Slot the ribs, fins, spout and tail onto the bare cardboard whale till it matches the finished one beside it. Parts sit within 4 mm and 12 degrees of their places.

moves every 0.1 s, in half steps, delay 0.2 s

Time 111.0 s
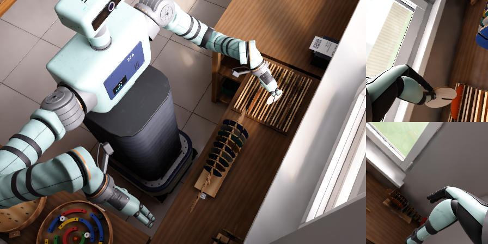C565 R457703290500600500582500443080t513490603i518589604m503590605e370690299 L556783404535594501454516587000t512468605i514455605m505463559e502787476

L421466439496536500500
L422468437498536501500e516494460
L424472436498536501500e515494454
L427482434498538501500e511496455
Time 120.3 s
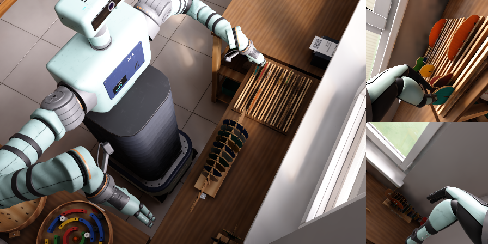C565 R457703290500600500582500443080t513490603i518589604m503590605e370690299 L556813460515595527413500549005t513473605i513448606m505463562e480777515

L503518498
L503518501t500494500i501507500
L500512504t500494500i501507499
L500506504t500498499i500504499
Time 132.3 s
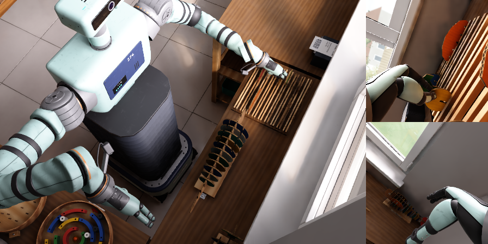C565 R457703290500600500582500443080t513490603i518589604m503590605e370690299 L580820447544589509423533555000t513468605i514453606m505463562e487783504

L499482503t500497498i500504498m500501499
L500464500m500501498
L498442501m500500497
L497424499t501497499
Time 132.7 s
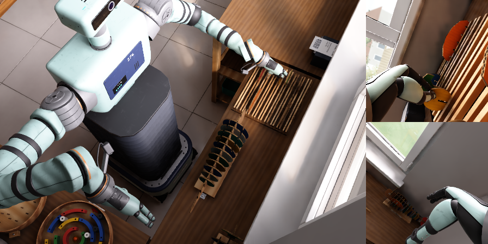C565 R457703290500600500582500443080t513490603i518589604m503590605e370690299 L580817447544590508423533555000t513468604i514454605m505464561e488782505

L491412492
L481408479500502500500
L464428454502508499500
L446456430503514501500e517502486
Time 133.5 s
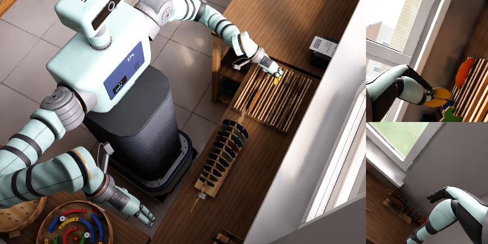C565 R457704290500600500582500443080t513490603i518589604m503590605e370690299 L566792428545589504433530568000t513468604i514454605m505463559e496778504

L437476419505534501500
L437474419506536503500
L437474419506536503500
L436474417505534501500
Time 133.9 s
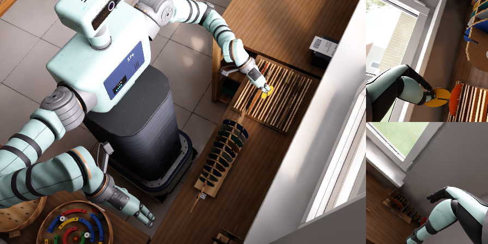C565 R457703290500600500582500443080t513490603i518589604m503590605e370690299 L552786409544590497453526584000t513468604i514454605m505463559e503777497

L434474418505534501500
L435474420505534501500
L437478419505534501500
L436484417506536503500
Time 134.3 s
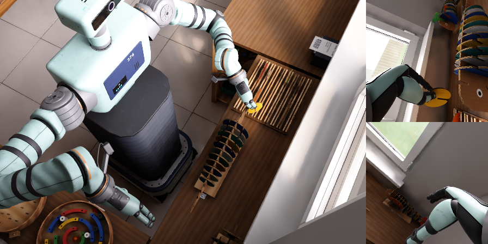C565 R457703290500600500582500443080t513490603i518589604m503590605e370690299 L539781391542590491475521595000t513468604i514454605m505463559e512776484

L435492415505536504500
L436498417505536504500
L434502418505536501500e508500417
L433504416505534501500e501500414
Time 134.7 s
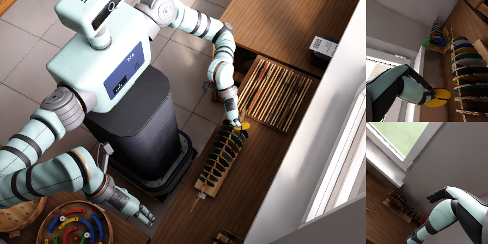C565 R457704290500600500582500443080t513490603i518589604m503590605e370690299 L525780372537592485501516599000t513468604i514454605m505463559e518774467

L436506417505534501500e498494416
L436508417505534501500e494490418
L436510417505534504500e490488418
L436510417505534504500e484486417
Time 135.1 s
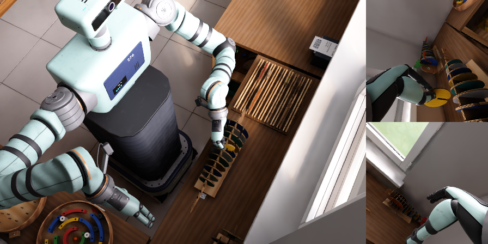C565 R456704290500600500582500443080t513490603i518589604m503590605e370690299 L511782353533593481526511596000t513468604i514454605m505463559e518773448

L438510420504530502500e479486420
L444512426503522501500e474488427
L455516443500512500500e473496444
L468518461
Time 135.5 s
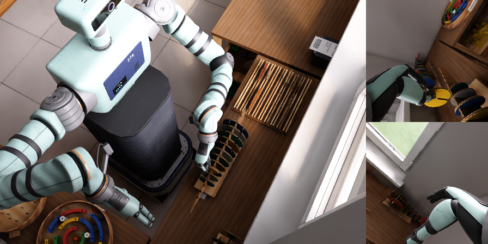C565 R456704290500600500582500443080t513490603i518589604m503590605e370690299 L498785335527594478546507589000t513468604i514454605m505463559e514770431

L483510482
hold
hold
hold
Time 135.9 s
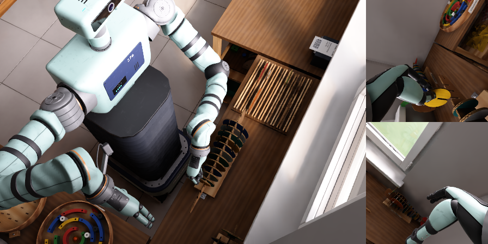C565 R456704290500600500582500443080t513490603i518589604m503590605e370690299 L493788329526594478547508588000t513468604i514454605m505463559e511770426

hold
hold
hold
L500496504
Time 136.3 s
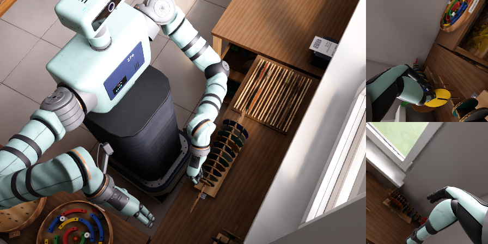C565 R456704290500600500582500443080t513490603i518589604m503590605e370690299 L493788329526594477547508588000t513468604i514454605m505463559e511771426

hold
hold
Lt501496499i500502499m500500499
hold
L499500503497502502500
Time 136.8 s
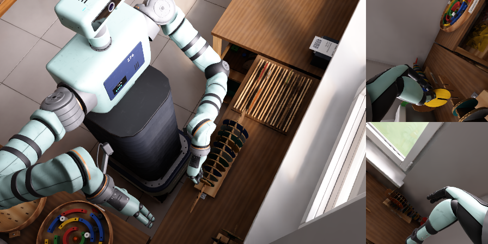C565 R456704290500600500582500443080t513490603i518589604m503590605e370690299 L493788330526594477547508588000t513468604i514454605m505463559e511771426

L500508504487504505500
L501518506485504506500
L500526504
L501530502
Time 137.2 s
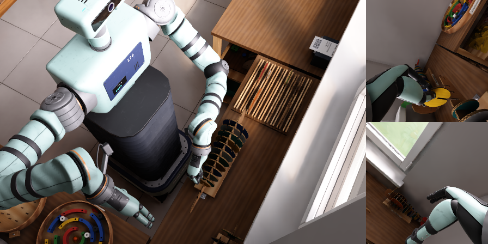C565 R456704290500600500582500443080t513490603i518589604m503590605e370690299 L493790330523593470549515586000t513467604i514454605m505463558e510774430

L499528503501500502500
L499518503
hold
hold
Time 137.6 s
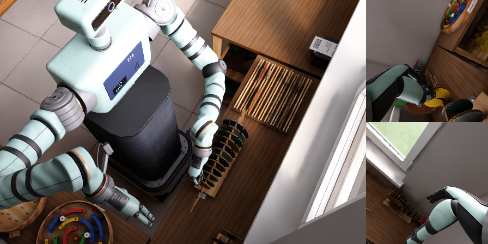C565 R456704290500600500582500443080t513490603i518589604m503590605e370690299 L494796330522593470549516586000t513467604i514454605m505463558e508776431

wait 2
L500502504500502500500
L500508504503504501500
L502516503504502500500
L501524502503500498500
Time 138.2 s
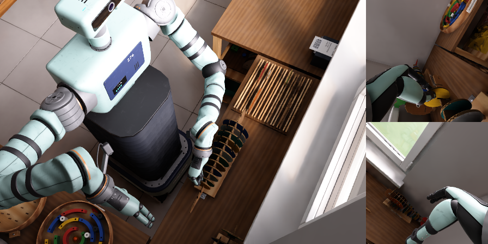C565 R456704290500600500582500443080t513490603i518589604m503590605e370690299 L494797330521593470550516585000t513467604i514454605m505463558e509776432

L498526501508500493500
L496526500513500490500e502488483
L496524500515500489500e509480479
L498520501514500492500e507480480
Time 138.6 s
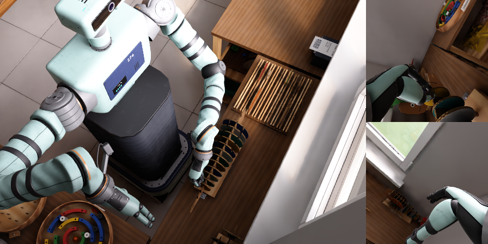C565 R456704290500600500582500443080t513490603i518589604m503590605e370690299 L494804330525594477551508586000t513467604i514454605m505463558e508776430

L499510503e502488487
L499500503502500499500
hold
hold
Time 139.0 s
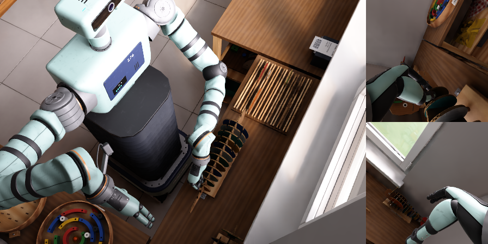C565 R456704290500600500582500443080t513490603i518589604m503590605e370690299 L494807330528594483551500586000t513467604i514454605m505463558e509773427

L499500503t500498500i500502500
Lt500499500i500501500
L501496502t500501500i500499500
L501492502t500502500
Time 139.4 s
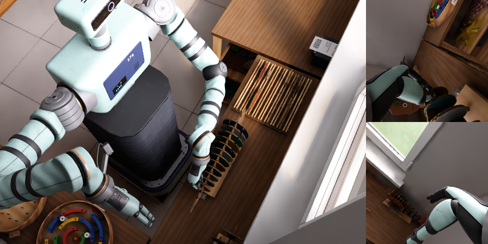C565 R456704290500600500582500443080t513490603i518589604m503590605e370690299 L493807330529594483551500586000t513467604i513453606m505463558e509773427

L499480503t500502500i500498500
L499466503t500503500i499497500
L503446505t500503500i499497500m500500501
L511434515t500503500i499497500m500500502
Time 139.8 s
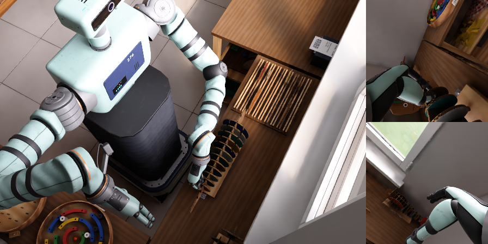C565 R456704290500600500582500443080t513490603i518589604m503590605e370690299 L494804330529594483551500586000t513469604i514452605m505463558e510772427

L534446538500496500500i500498500
L558470561500490500500m500500502
L571486572500480500500t500501500i500499500
L572494574501470502500m500500501
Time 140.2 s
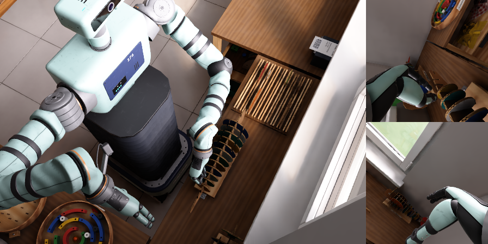C565 R456704290500600500582500443080t513490603i518589604m503590605e370690299 L499793335529594483549500587004t513472604i513449605m505463560e517768433

L572496574501464502500m500500501
L572498574500462500500e511510567
L572498574500464500500
L572498574500464500500
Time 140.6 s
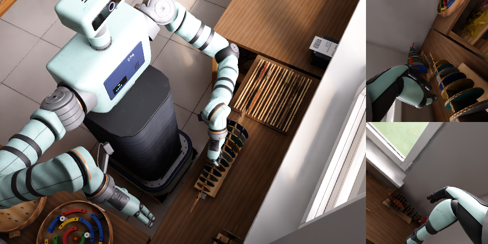C565 R457703290500600500582500443080t513490603i518589604m503590605e370690299 L515792351531594490528501596004t513473604i513449605m505463562e521769449

L574500573502464499500
L574506573502464499500
L572510574500464500500
L571512572500464500500
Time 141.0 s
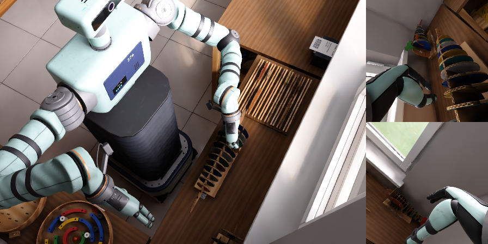C565 R456703290500600500582500443080t513490603i518589604m503590605e370690299 L531793368533595499501501600005t513473604i513448605m505463562e523769464

L571516572500464500500
L570520570500464500500
L570522570500466500500
L570522570502466499500
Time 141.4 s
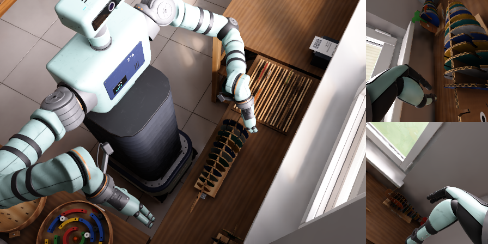C565 R456703290500600500582500443080t513490603i518589604m503590605e370690299 L547797384531595508473501596005t513473604i513448605m505463562e521769476

L572522569502464499500
L572524569500464500500
L570524570500466500500
L570522570500466500500
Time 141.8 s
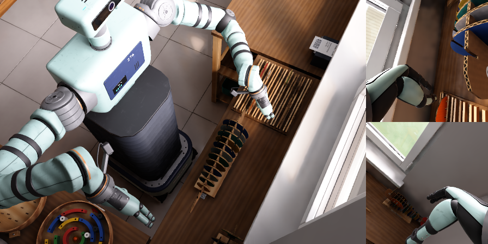C565 R457703290500600500582500443080t513490603i518589604m503590605e370690299 L563802399527595516449501586005t513473604i513448605m505463562e519768484

L570522570500466500500
L570520570501464497500
L570522570502464499500
L570522570500466500500
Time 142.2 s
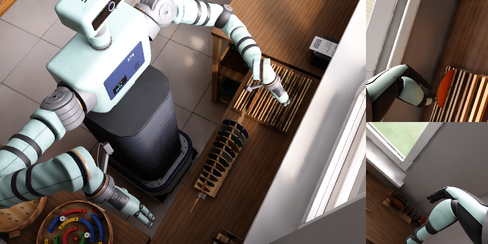C565 R457703290500600500582500443080t513490603i518589604m503590605e370690299 L578808415522595522428500570005t513473604i513448605m505463562e518767487

L567522568499474498500
L561522562500482500500
L549522548502490499500
L532520532
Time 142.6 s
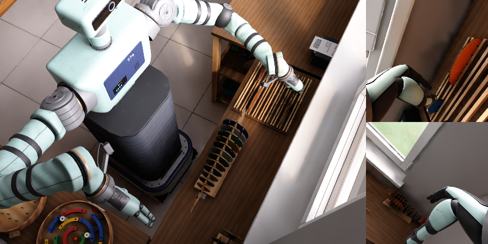C565 R457703290500600500582500443080t513490603i518589604m503590605e370690299 L593814431516595526414500552005t513473604i513448605m505463562e519766487

L514510517
L503502505
hold
hold
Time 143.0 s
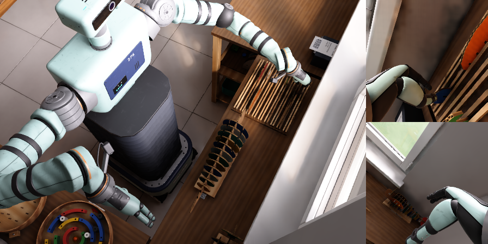C565 R457703290500600500582500443080t513490603i518589604m503590605e370690299 L600818437515595527413500549005t513473604i513448605m505463562e519766487

L497496499
hold
L497496499
L496496498
hold
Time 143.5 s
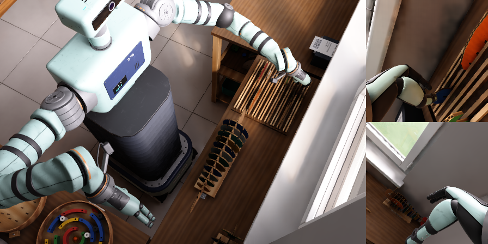C565 R457703290500600500582500443080t513490603i518589604m503590605e370690299 L600818437516595527413500549005t513473604i513448605m505463562e519766487

hold
hold
L496508500498500501500t500495500i500505500
L496520500
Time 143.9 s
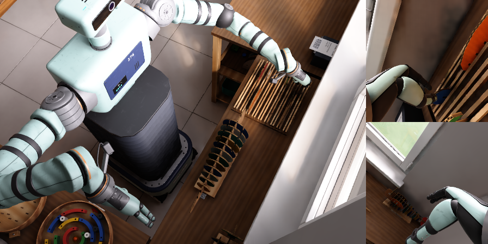C565 R457703290500600500582500443080t513490603i518589604m503590605e370690299 L599818436516595527413500549005t513473604i513448605m505463562e519766486

L497520502t500495500i501505500
L500512504500498500500t500495500i501506500
L499504503t500495500i501505500
L498498501t500498499i500503499
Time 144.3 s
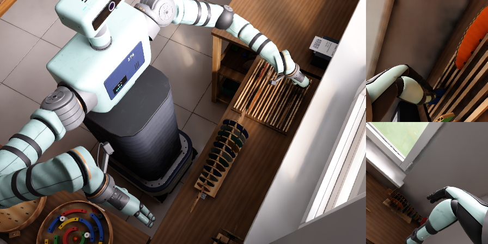C565 R457703290500600500582500443080t513490603i518589604m503590605e370690299 L599822436515595527413500549000t513468605i514453606m505463562e518768486

L498482501t501497498i501504498m500500499
L498464501i500503498m500500498
L497442499i500501499m500500497
L492428493i500500499
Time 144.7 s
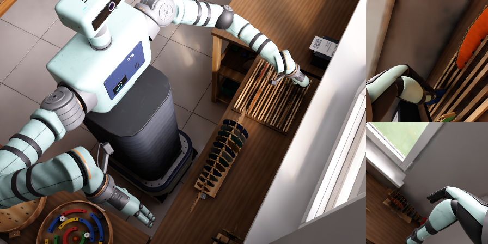C565 R457703290500600500582500443080t513490603i518589604m503590605e370690299 L599819436515595527413500549000t513469605i514457605m505463561e519767486

L470430471500502500500
L445442449500506500500
L432458433497518499500
L425470426497528499500
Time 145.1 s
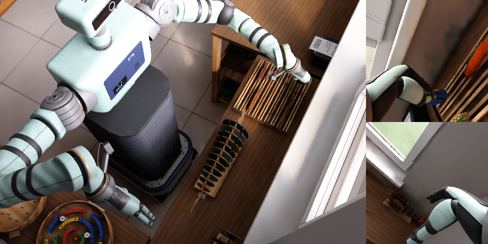C565 R457703290500600500582500443080t513490603i518589604m503590605e370690299 L593805430516595527414500550000t513469605i514457605m505463559e520764488

L422474425500532500500
L420474426498536501500
L423474427497536499500
L423476427497534499500
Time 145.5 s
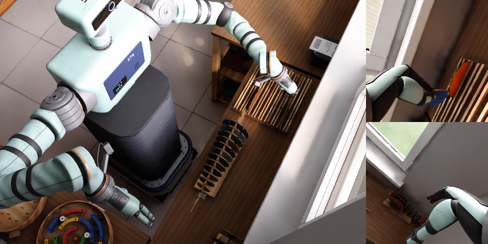C565 R457703290500600500582500443080t513490603i518589604m503590605e370690299 L577799413522595521428501569000t513469604i514457605m505463559e519766487

L422476425498534501500
L422474425497536499500
L423474427497536499500
L424474428497536499500
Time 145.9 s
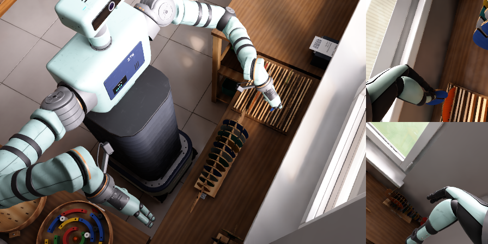C565 R457703290500600500582500443080t513490603i518589604m503590605e370690299 L561794396528595513448503586000t513469604i514457605m505463559e520767481

L424474428498534501500
L426474427498534501500
L426474427497534499500
L424478428497534499500
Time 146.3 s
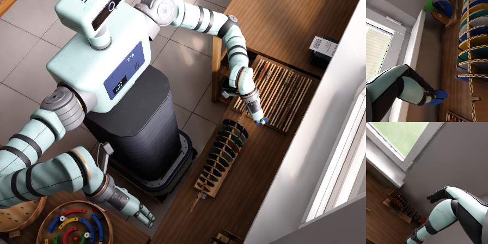C565 R457703290500600500582500443080t513490603i518589604m503590605e370690299 L545789380531595505473504596000t513469604i514457605m505463559e523768471

L423482427497536499500
L424484428497536499500
L424488428497536499500
L423492427497536499500
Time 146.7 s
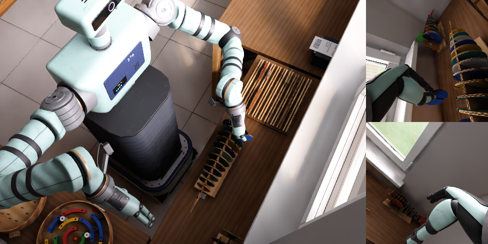C565 R456704290500600500582500443080t513490603i518589604m503590605e370690299 L528785363532595495499506600000t513469604i514457605m505463559e524767457

L425496426498534501500
L426500427498534501500
L424504428496536500500e474504432
L425506430496534500500e468504433
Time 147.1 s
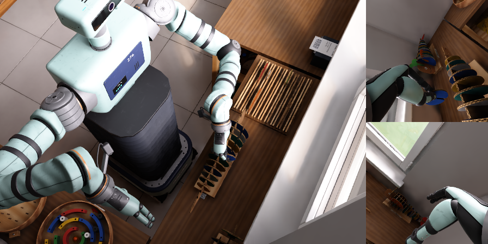C565 R456704290500600500582500443080t513490603i518589604m503590605e370690299 L512785345530594486525506597000t513469604i514457606m505463559e521766441

L428508431497528499500e467498431
L433510435497522499500e466496437
L448514449
L464516465e479496468
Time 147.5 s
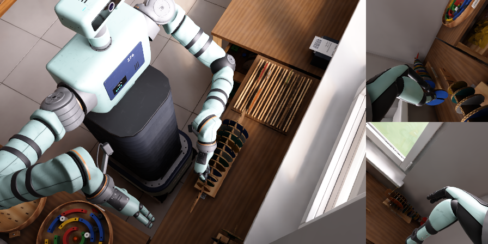C565 R456704290500600500582500443080t513490603i518589604m503590605e370690299 L496787329526594479546507589000t513469604i514456606m505463559e514766426

L482512485e493494483
hold
hold
hold
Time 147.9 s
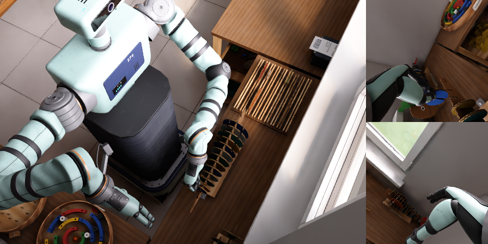C565 R456704290500600500582500443080t513490603i518589604m503590605e370690299 L491790324526594478547508588000t513469604i514456606m505463559e512766422

L499496503
L499496503500502500500
L499500503499500503500
L498506504500498507500
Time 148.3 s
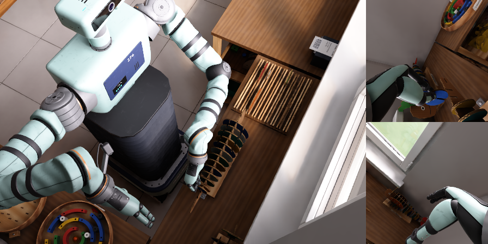C565 R456704290500600500582500443080t513490603i518589604m503590605e370690299 L491790324526594478547508588000t513469604i514456606m505463559e512765422

L498514504500498507500
L498522504500500504500
L499526503502500503500
L499522503
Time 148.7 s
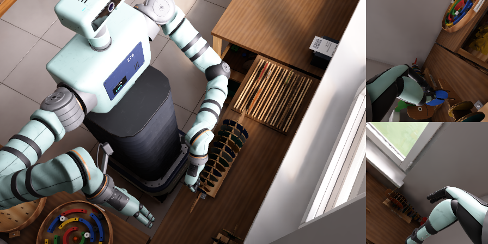C565 R456704290500600500582500443080t513490603i518589604m503590605e370690299 L490794324522595478546510588000t513469604i514456606m505463559e511768423

L499514503
hold
hold
hold
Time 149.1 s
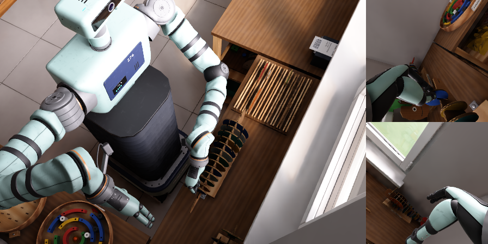C565 R456704290500600500582500443080t513490603i518589604m503590605e370690299 L491798324521595479546510588000t513469604i514456606m505463559e510769423

hold
hold
L500498504
L501498506
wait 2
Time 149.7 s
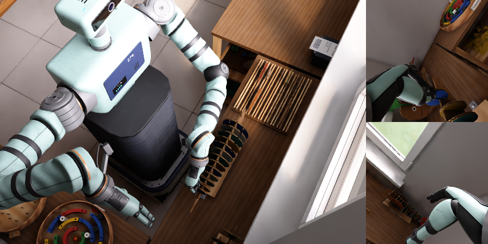C565 R456704290500600500582500443080t513490603i518589604m503590605e370690299 L491798324521595479546510588000t513469604i514456606m505463559e510769424

L499496503
hold
L498500501502498499500
L498506501503498498500
L498518501503498498500
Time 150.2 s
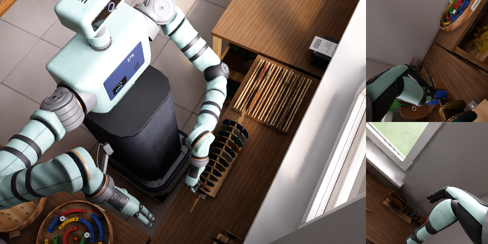C565 R456704290500600500582500443080t513490603i518589604m503590605e370690299 L491798324521595479545509589000t513469604i514456606m505463559e510769423

L498528501502500496500t502496499i500501499m500500499
L498534501504500495500
L498532501506500494500
L498520504505500497500
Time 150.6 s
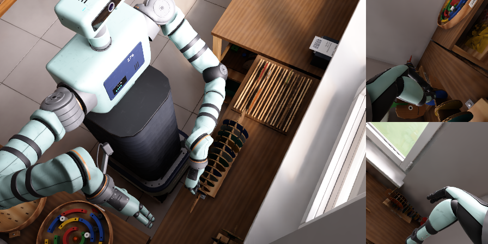C565 R456704290500600500582500443080t513490603i518589604m503590605e370690299 L491803324524595482545506589000t513469604i514456606m505463558e508770422

hold
hold
hold
L501498502t501498500
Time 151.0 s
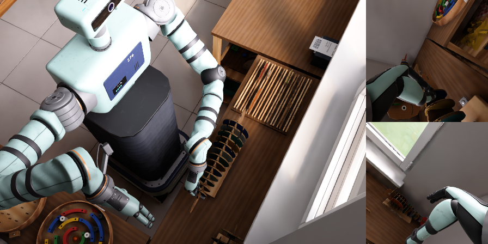C565 R456704290500600500582500443080t513490603i518589604m503590605e370690299 L490807324525596485545502589000t513469604i514456606m505463558e507771422

Lt500501500
Li500499501
L499492503t500501500i499497501
L499480503t500502500i499496501
L499466503t500503500
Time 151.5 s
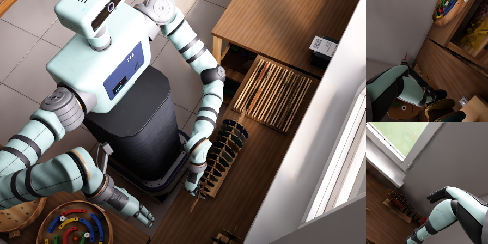C565 R456704290500600500582500443080t513490603i518589604m503590605e370690299 L490806324525596485545502589000t513471605i514455606m505463558e507770422

L504448511t500504500i499493500m500500502
L512436525t500502500i499494499m500500503
L530448552500494500500t500500499i500496499m500500503
L545470578502486499500t500499500m500500502
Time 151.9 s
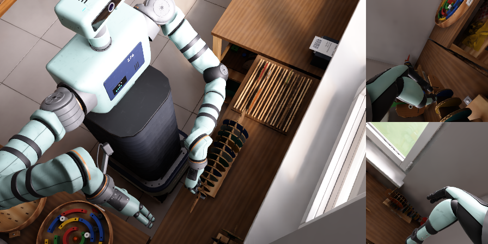C565 R456704290500600500582500443080t513490603i518589604m503590605e370690299 L492797326525595485545502589005t513474605i513450607m505463560e511767423

L555484591503476501500
L556488593505468501500m500500501e527512575
L555490591505464501500
L555490591504462500500
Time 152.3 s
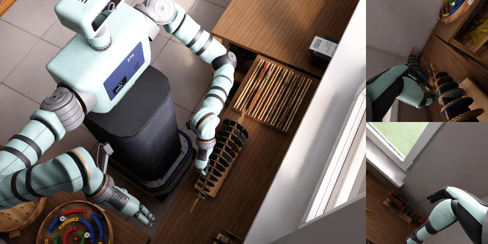C565 R457703290500600500582500443080t513490603i518589604m503590605e370690299 L503792344527596491529501596005t513473605i513449606m505463562e519768438

L555490591504462500500
L556490590505464501500
L557490592505464501500
L557492592505464501500
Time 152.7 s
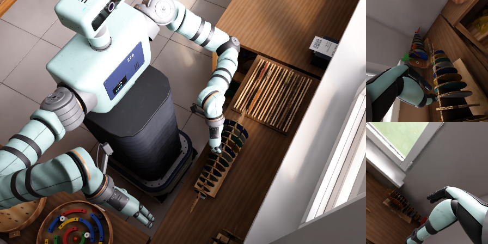C565 R456704290500600500582500443080t513490603i518589604m503590605e370690299 L515790364528596501502499600005t513473605i513448606m505463562e523768455

L556492593505462501500
L556492593504462500500e501486573
L557496592504464500500e496486574
L557502592505464501500
